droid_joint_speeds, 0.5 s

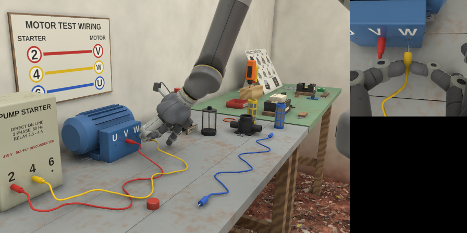R joints -12 40 -7 117 -21 -24 127, 700 94 53, 64 18 -75, 14 -98 -11, 5, tips 0 -17 158, 30 94 177, 0 11 162, -30 94 177. Torso joints 772. Base. Camera 21 794 372, 62 -75 -25, -77 -64 1

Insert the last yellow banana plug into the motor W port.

[0.04, 0.03, 0.04, -0.09, -0.05, 0.06, 0.01, 1.00, 0.000, 0.000, 0.000, 0.000, 0.000, 0.000, 0.000, 0.000, 0.000, 0.000, 0.000, 0.000, 0.000, 0.000, 0.000, 0.000]
